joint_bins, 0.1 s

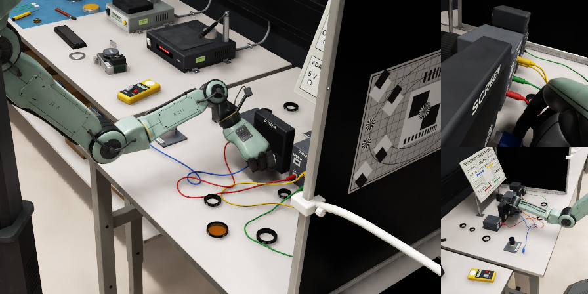R joints 46 31 72 -39 -85 97, 457 -584 20, 24 -29 -93, -76 -65 1, 8, tips 24 37 129, 24 72 131, 8 54 76, -14 51 68. Torso joints 715. Base. Camera -1091 -648 1098, 83 10 -55, 15 -99 5

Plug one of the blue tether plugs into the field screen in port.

128 127 129 129 129 125 0 128 128 128 128 128 128 128 128 128 128 128 128 128 128 128 128
